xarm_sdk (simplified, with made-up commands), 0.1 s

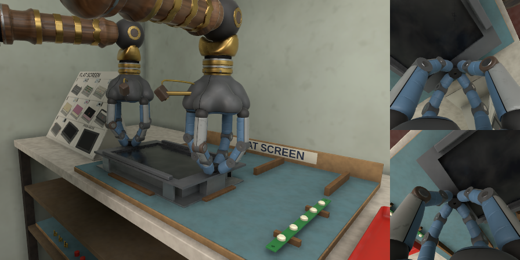R 541 -122 855, 0 0 -100, 95 30 0, 20, tips 0 -20 178, 20 0 178, 0 20 178, -20 0 178. L 515 180 855, -1 0 -100, -99 -17 1, 20, tips 0 20 178, 20 0 178, -1 -19 177, -20 0 177. Camera 145 -500 1026, 66 73 -18, 75 -67 2
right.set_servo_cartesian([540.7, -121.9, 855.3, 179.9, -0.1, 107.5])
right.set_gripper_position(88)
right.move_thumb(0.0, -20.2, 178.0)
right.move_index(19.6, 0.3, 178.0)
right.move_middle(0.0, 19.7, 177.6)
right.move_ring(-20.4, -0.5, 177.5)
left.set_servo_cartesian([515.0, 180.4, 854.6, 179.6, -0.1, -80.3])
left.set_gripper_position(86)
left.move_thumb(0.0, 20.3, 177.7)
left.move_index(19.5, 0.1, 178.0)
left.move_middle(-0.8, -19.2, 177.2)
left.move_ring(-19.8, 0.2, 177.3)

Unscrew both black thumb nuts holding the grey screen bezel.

right.set_servo_cartesian([541.1, -122.3, 856.1, 179.9, 0.1, 130.5])
right.set_gripper_position(23)
right.move_thumb(0.0, -9.5, 172.1)
right.move_index(4.4, -2.0, 169.9)
right.move_middle(1.2, 5.7, 169.7)
right.move_ring(-5.5, 1.0, 169.6)
left.set_servo_cartesian([514.9, 179.3, 855.9, 179.6, -0.1, -57.6])
left.set_gripper_position(23)
left.move_thumb(0.0, 11.2, 172.6)
left.move_index(4.3, 0.2, 169.5)
left.move_middle(1.9, -5.2, 169.3)
left.move_ring(-6.8, -0.5, 170.3)
